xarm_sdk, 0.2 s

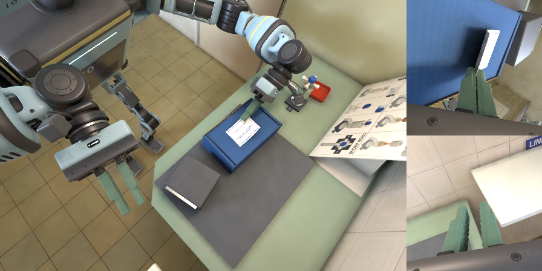R 573 -202 316, 91 -28 -32, -30 -95 -1, 15. L 590 175 115, -11 -73 -68, -10 -67 73, 0. Base. Camera 686 -175 672, -25 35 -90, 78 63 3
right.set_servo_cartesian([573.5, -202.2, 316.2, -177.7, -71.2, -19.4])
right.set_gripper_position(120)
left.set_servo_cartesian([589.8, 174.9, 114.7, 132.8, -0.2, -8.5])
left.set_gripper_position(0)
base.move(0.0, 0.0, 0.0)

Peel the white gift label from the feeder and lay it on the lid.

right.set_servo_cartesian([573.6, -202.3, 316.1, -177.7, -71.2, -19.4])
left.set_servo_cartesian([589.6, 176.7, 108.0, 134.3, -0.3, -8.5])
left.set_gripper_position(7)
base.move(0.1, 0.0, 0.0)
